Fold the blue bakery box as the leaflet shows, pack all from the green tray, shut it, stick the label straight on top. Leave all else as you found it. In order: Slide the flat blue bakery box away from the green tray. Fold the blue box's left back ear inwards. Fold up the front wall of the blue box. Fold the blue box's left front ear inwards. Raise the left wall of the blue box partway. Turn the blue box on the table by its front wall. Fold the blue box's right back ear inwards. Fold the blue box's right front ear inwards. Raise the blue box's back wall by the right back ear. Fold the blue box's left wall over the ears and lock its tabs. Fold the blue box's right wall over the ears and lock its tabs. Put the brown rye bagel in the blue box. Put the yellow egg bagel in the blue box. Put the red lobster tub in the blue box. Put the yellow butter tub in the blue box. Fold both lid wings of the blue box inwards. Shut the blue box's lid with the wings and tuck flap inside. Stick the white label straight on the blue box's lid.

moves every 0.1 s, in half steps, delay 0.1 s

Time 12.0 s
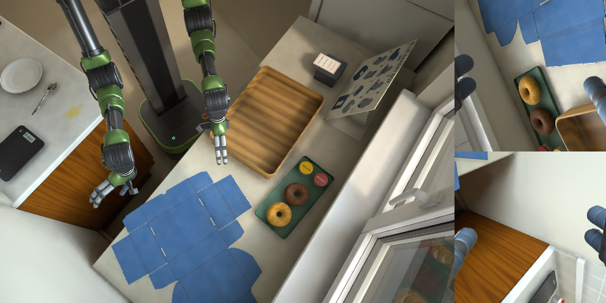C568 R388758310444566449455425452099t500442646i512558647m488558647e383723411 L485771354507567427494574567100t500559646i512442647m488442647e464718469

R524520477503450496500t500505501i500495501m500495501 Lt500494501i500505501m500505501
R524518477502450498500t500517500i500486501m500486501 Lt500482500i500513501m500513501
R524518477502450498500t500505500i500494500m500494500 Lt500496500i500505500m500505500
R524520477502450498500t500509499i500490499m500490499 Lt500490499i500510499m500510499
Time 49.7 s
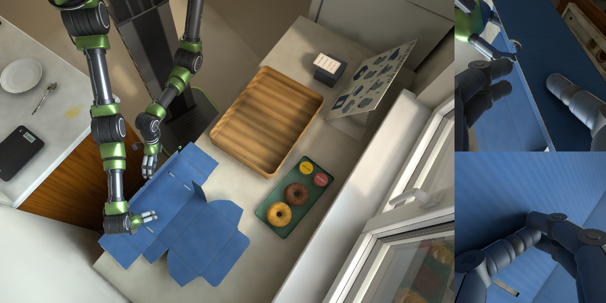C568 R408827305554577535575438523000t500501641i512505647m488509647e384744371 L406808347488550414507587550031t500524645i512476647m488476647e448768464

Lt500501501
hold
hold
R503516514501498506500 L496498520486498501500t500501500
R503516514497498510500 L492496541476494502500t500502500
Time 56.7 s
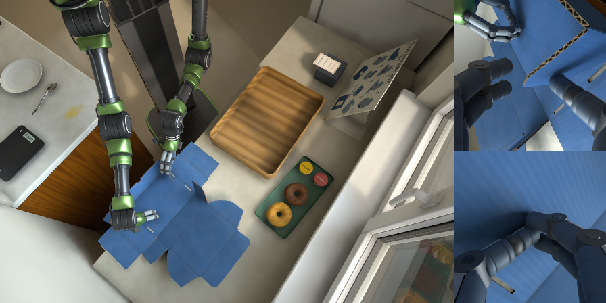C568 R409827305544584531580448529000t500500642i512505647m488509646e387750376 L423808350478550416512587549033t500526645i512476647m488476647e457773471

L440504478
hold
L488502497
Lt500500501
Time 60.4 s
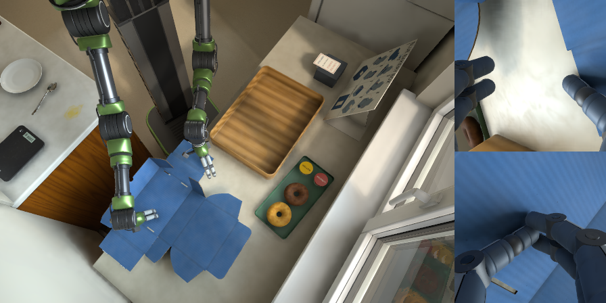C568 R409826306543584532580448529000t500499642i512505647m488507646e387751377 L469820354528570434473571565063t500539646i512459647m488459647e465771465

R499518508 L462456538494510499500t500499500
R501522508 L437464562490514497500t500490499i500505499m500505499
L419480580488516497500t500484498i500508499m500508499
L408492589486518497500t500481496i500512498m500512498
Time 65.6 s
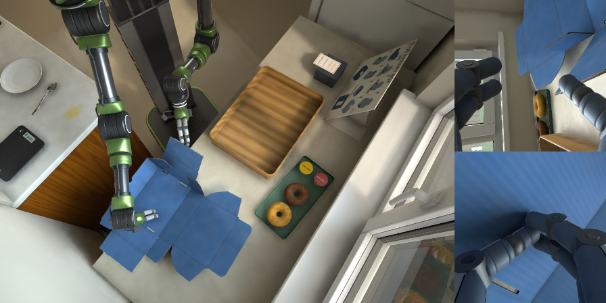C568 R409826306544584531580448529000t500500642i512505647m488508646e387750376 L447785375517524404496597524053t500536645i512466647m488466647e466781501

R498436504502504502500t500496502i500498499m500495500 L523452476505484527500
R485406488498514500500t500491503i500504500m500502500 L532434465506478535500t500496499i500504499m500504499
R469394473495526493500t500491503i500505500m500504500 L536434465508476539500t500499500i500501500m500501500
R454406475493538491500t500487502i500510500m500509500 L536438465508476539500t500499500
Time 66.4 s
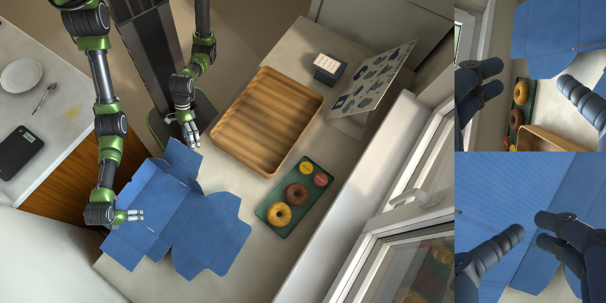C568 R399804301555582513582444508011t500485645i512513646m488513646e380756381 L457770363526539412456586526049t500534645i512468647m488468647e463778483

R432460555489546487500 L538476458510476541500t500500501i500501499m500501499
R432472574487546485500t500496500i500504500m500504500 L538482460510476539500t500496499i500504499m500504499
R435482588487546485500t500496500i500504500m500504500 L538490460508476539500t500498500i500501500m500501500
R438494598487544485500i500504500m500504500 L540496458508474539500t500495499i500504500m500504500
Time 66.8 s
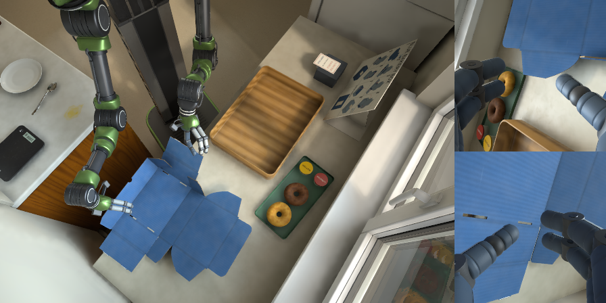C568 R388798309562578492578438490021t500480645i512518646m488518646e374765393 L464767356528550418434572522045t500532645i512470646m488470646e465774471

R443504605487544485500t500496500i500504500m500504500 L540504458508474539500t500501500i500499500m500499500
R447516609491544485500i500503500m500503500 L540510458508476541500t500500501i500501500m500501500
R453526608495544485500 L540516458508476541500t500500501
R467536589501538488500 L540524458508476541500
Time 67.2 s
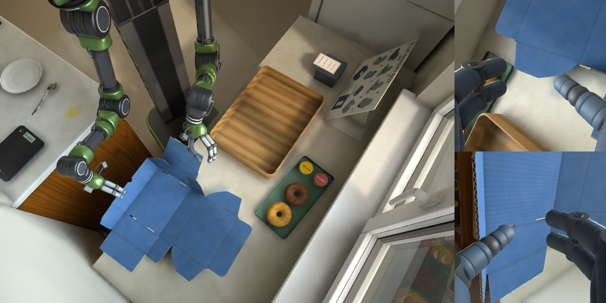C568 R378799325563572471567430475029t500476645i512523646m488522646e371776414 L470768349527561425417554514043t500531645i512471646m488471646e468770463

R483546565503530492500t500501500i500499500 L540530458508476539500t500499500
R503552532505518494500t500501500 L541538456508476539500
R515558508t500501500i500501500 L541544456508476539500t500499499
R525560492t500505498i500496499m500496499 L541550456508476541500t500499500i500501500m500501500
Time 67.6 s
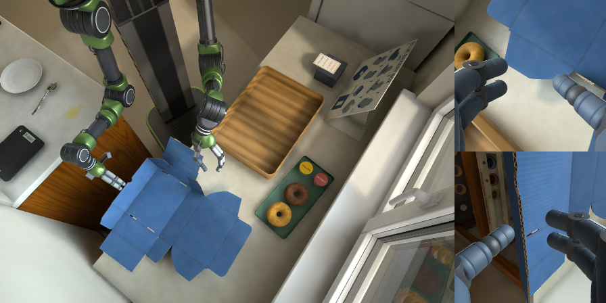C568 R376807335561569461559428464029t500476645i512522646m488523646e373780430 L476773341522570432406534504042t500530646i512471646m488471646e473766457

R527558487502500500500t500501500i500499500m500498500 L538552460508476539500
R521540492t500506498i500495499m500496499 L529538475505482527500
Rt500511497i500491498m500492498 L515520487503490514500
Rt500499501i500501501m500501501
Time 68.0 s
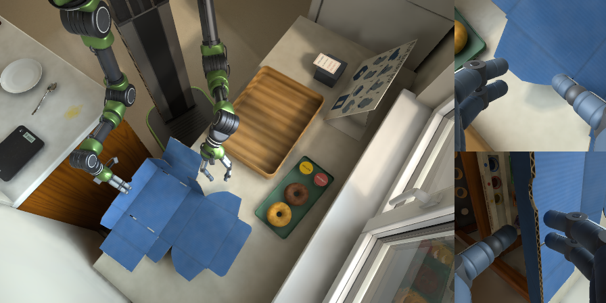C568 R379815333561569462559428463023t500480644i512520646m488520646e374780431 L482781335516576437401515493040t500529646i512472646m488472646e477763453

R502500502t500499502i500499501m500499501
Rt500500502i500498501m500498501
Rt500503501
Rt500504500i500495500m500496500
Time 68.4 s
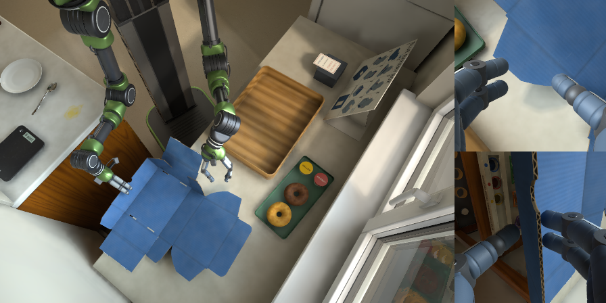C568 R380816333561569462559428463017t500483645i512517646m488517646e374780431 L482782335515577438401513492040t500529646i512472646m488472646e477763452

Rt500504500i500496500m500496500
Rt500505500i500496500m500496500
Rt500505500i500495500m500496500
Rt500505500m500496500
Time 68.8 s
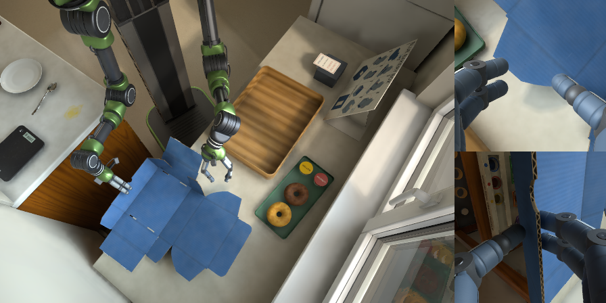C568 R380816333561569462559428463007t500488645i512512646m488513646e374780431 L482782335515577438401514492040t500529646i512472646m488472646e477763452

Rt500505500i500496500m500496500
Rt500505500i500495500m500496500
Rt500499500i500500499m500496500
Rt500505498i500496498m500497499
Rt500514492i500488494m500490495
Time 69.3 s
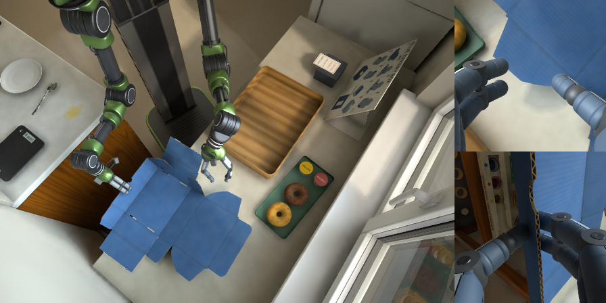C568 R380816333561569462559428463001t500492646i512509647m488509647e374780431 L482782335515577438401514492040t500529646i512472646m488472646e477763452

Rt500524486i500482491m500484491
Rt500525485i500480490m500482490
Rt500523486
Rt500522487m500482491
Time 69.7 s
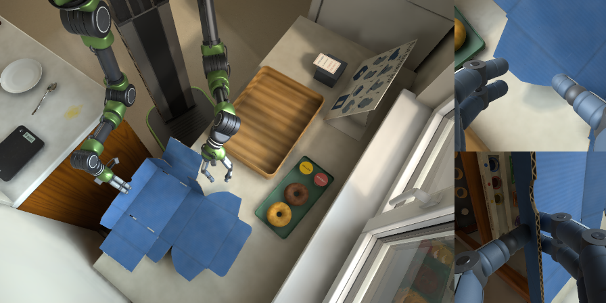C568 R380816333561569462559428463000t500494644i512508646m488508646e374780431 L482782335515577438401514492040t500529646i512472646m488472646e477763452

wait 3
L500498504
L499496506
L499496508
L501496506
hold
hold
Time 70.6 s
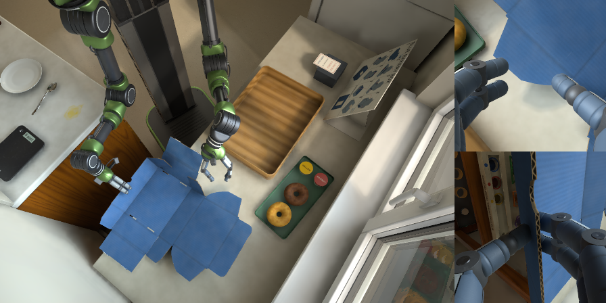C568 R380816333561569462559428463000t500494644i512508646m488508646e374780431 L482782335515577438401514492040t500529646i512472646m488472646e477763453

hold
R516498518500512500500
R535498536500522500500
R549498549500530500500 L500498504
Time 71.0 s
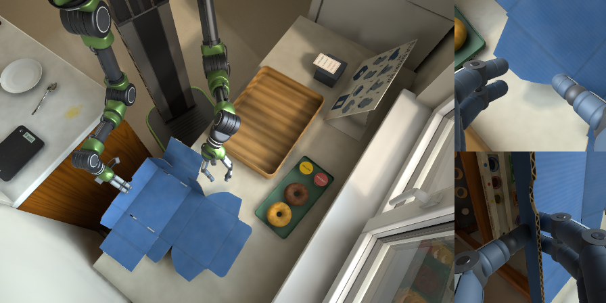C568 R381816334560570460558428461000t500494644i512508646m488508646e374780431 L482782335515577438401514492040t500529646i512472646m488472646e477763453

R555498554500532500500
R557498552498532500500
R559498550498534500500
R559498550500534500500
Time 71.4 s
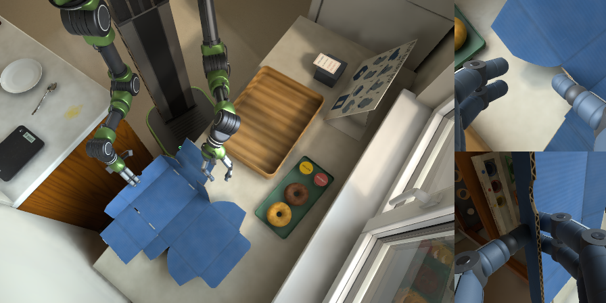C568 R390816341551570450550428452000t500494644i512508646m488508646e377781444 L482781335515577438401514492040t500529646i512472646m488472646e477763453

R561498550500534500500
R563498549500532498500
R566496547498532498500
R566496545498532500500
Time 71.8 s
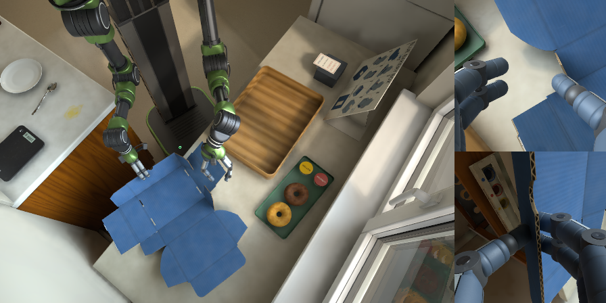C568 R400816349541570441540428443000t500494644i512508646m488508646e376781455 L482782335515577438401514492040t500529646i512472646m488472646e477763453

R566498545500534500500
R568498543500534500500
R570498541500534498500t500521488m500481490
R570498541500534498500
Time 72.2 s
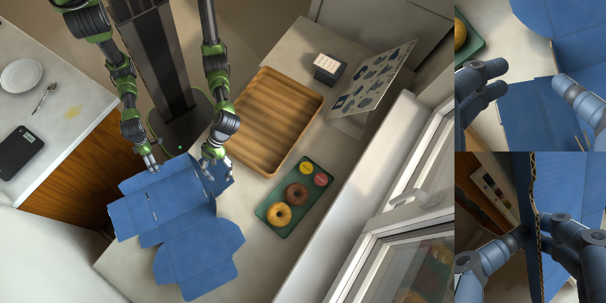C568 R410816356528570434528428436000t500494644i512508646m488508646e372780461 L482782335515577438401514492040t500529646i512472646m488472646e477763453

R566500539500532498500
R548500527500522500500
R527498515
R509498507
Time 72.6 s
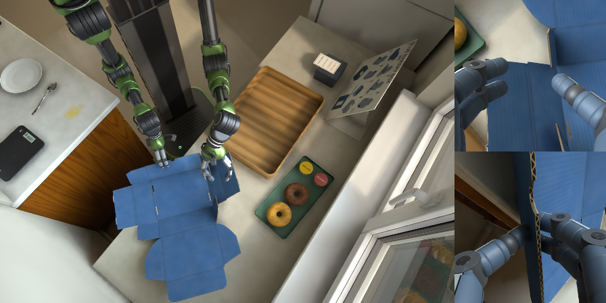C568 R420816361517570430518428433000t500494644i512508646m488508646e368780460 L482782335515577438401514492040t500529646i512472646m488472646e477763453

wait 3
Rt500511495i500490496m500490496
Rt500499500i500499500m500499500
Rt500499500i500501500m500501500
Rt500498500i500503500m500503500
Rt500498499m500503499
Ri500502500
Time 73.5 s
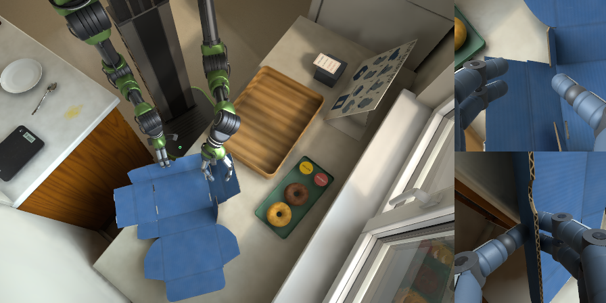C568 R421816361517570430517428432002t500491645i512510646m488510646e368780459 L482782335515577438401514492040t500529646i512472646m488472646e477763453

Rm500501500
Rt500498501
Rt500492501i500506500m500506501
hold
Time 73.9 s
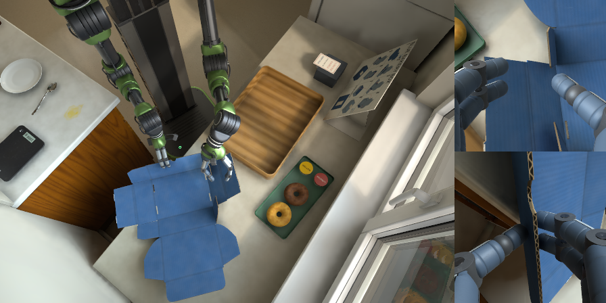C568 R421816361517570430517428432006t500489644i512512646m488512646e368780459 L482782335515577438401514492040t500529646i512472646m488472646e477763453

hold
Ri500503500
R499486508t500497500i500503500m500503500
R498466518
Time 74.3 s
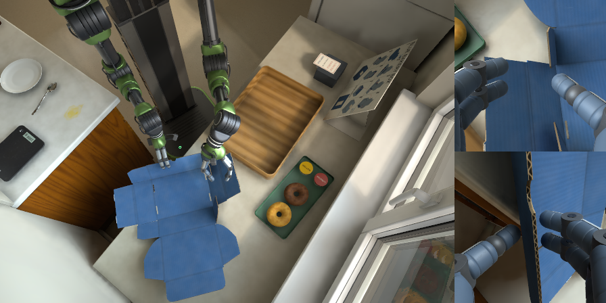C568 R421815361517570430517428432019t500482645i512518646m488517647e368780459 L482782335515577438401514492040t500529646i512472646m488472646e477763453

R494446523t500496500i500504500m500504500
R490434519500496498500
R483432492500488498500
R475438449500478496500
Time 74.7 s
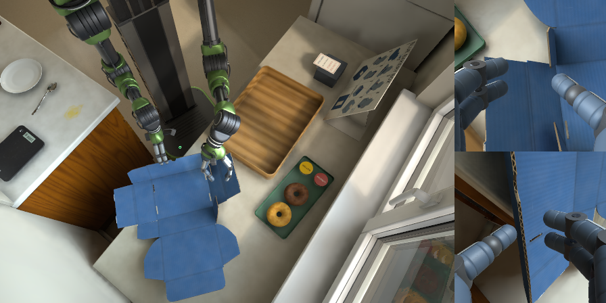C568 R420807364518570431517428432026t500478645i512521646m488521647e367780460 L482781335515577438401514492040t500529646i512472646m488472646e477763453

R467448412498470496500t500499500i500501500m500501500 L480506496
R459464385499464494500 L445520486
R454480375499460492500m500501500 L410532479
R453494371499460492500 L392540475
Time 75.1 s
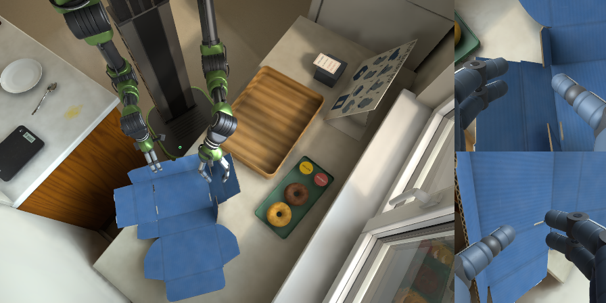C568 R415800350532569435527428436028t500477645i512522646m488522647e374781452 L478783334515577438401514492040t500529646i512472646m488472646e476763452

R453508371499460492500t500499500i500501500m500501500 L392550477
R455520373497462492500 L407562483
R455528373495464491500i500501500m500501500 L429582487
R456534375493464493500 L453600491
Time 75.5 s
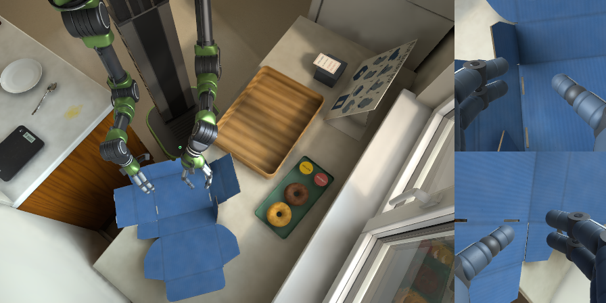C568 R408802328550566444536426444029t500476645i512523646m488523647e378780433 L461792330516577438401514492040t500529646i512472646m488472646e469762451

R458538375491466493500t500499500i500501500m500501500 L466614495
R458538375489468493500 L476620498
R458534375487468491500i500501500m500501500 L480614500
R457528373485470492500 L486598503
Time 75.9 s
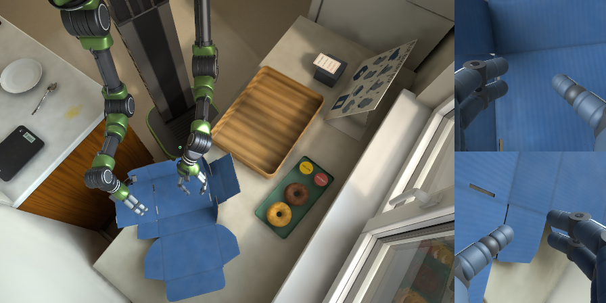C568 R401808307563561452543421455031t500476645i512523647m488523647e376776414 L455811328515577438401514492040t500529646i512472646m488472646e466762451

R457520373483470492500t500499500i500501500m500501500 L492578503
R458512375482472494500 L498562504
R467524394484476496500 L500546504
R483552426488484497500
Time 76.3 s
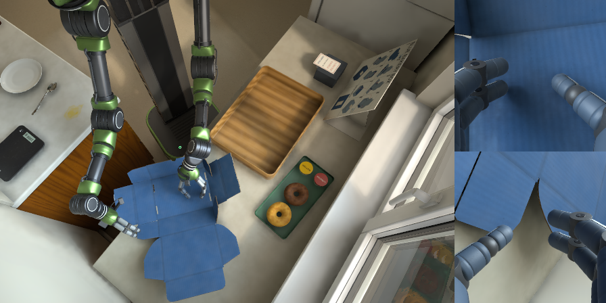C568 R394812286574554459545416471032t500475645i512524647m488524647e371765392 L453824328515576437401514492039t500529646i512472646m488472646e466761449

R494564459
R502550482
Lt500503501
R504508500
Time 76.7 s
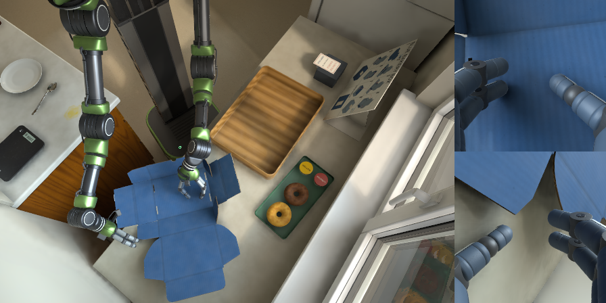C568 R392820278577551462545414476033t500475645i512524647m488524647e368753378 L453825328515576436401513492038t500527645i512472646m488472646e466760449

hold
Lt500504501
hold
Lm500501501
Lt500505502
R504500500
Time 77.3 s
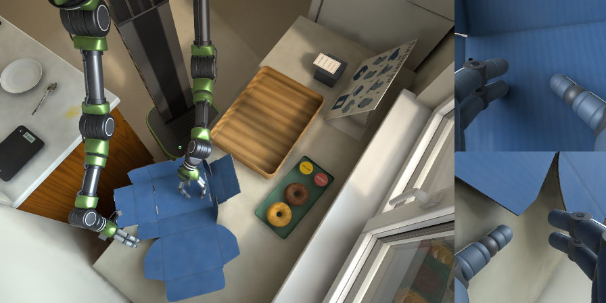C568 R393821278577551461546414476033t500475645i512524647m488524647e368753378 L453825328515576436401513492038t500528645i512472646m488472646e466760449

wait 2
Lt500505501
hold
Lt500506501
R506498503
R534500505 Lt500506502
